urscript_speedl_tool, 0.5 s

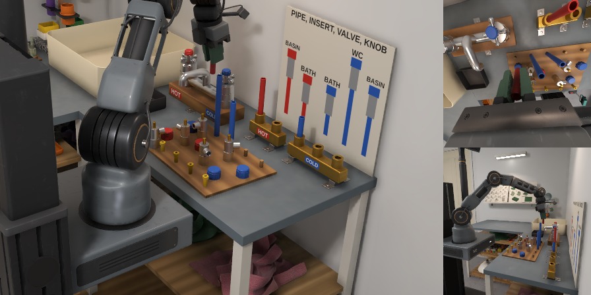R 13 684 1746, 16 98 13, 62 0 -78, 14. Base. Camera 1667, 2 48 88, 100 -5 0

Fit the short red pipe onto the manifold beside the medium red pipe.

speedl(in_tool([0.097, 0.184, 0.026, 0.00, 0.00, 0.00]), a=5)
rq_move(255)
set_base([0.000, 0.000, 0.000])
